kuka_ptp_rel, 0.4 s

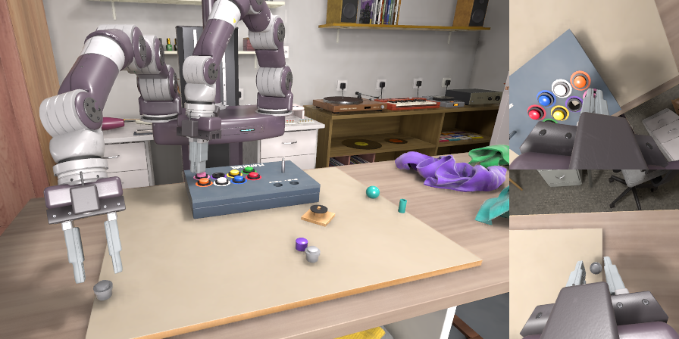R joints 13 58 14 45 17 39 -34, 705 -296 65, 44 9 -89, 18 -98 0, 37. L joints -44 24 22 92 0 34 0, 387 -116 88, 10 -9 -99, -69 -73 0, 4. Torso joints 682. Base. Camera 1133 -192 353, -90 26 -34, 28 96 0

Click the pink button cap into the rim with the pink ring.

R: PTP_REL {A1 0.04, A2 0.70, A3 -0.39, A4 -0.63, A5 -0.10, A6 0.41, A7 0.13}
L: PTP_REL {A1 0.04, A2 1.75, A3 1.41, A4 -0.08, A5 0.04, A6 -2.99, A7 -0.07}
L: GRIP(7.1)
